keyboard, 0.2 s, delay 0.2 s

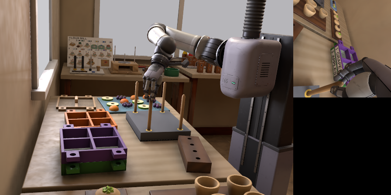R 38 263 1024, -5 100 -2, -46 -4 -89, 9, tips 13 29 104, 20 49 105, 4 52 105, -8 36 47. Base. Camera 420, 2 25 97, 100 -7 0

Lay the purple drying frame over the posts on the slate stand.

> a19 r11 s21 z27 thumb 0 -4 0 index 0 4 0 middle 1 4 0 ring 0 0 3
